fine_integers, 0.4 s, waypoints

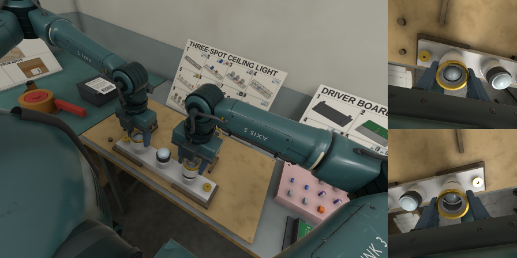R 353 -96 105, 0 0 -100, 0 -100 0, 53. L 355 94 83, 0 0 -100, -1 -100 0, 53. Base. Camera 87 -194 512, 66 28 -70, 49 -86 13
35266,-9610,10458,-31381,63,-64,5302,35470,9413,8332,-31396,80,-68,5266,0,0,0

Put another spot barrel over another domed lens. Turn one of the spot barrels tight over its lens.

35270,-9614,9489,-31378,65,-77,4341,35468,9411,8333,-31398,79,-70,4280,-15,1,-1
